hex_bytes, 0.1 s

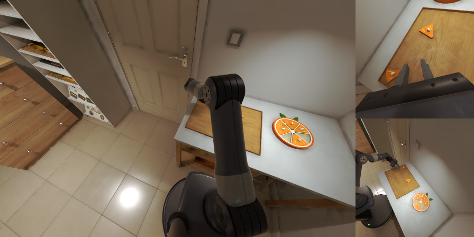R 231 592 571, 69 71 16, 25 -2 -97, 33. Base. Camera 699, 0 81 58, 100 0 0

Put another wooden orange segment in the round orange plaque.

7A66CE82580A8087F8B35800800800
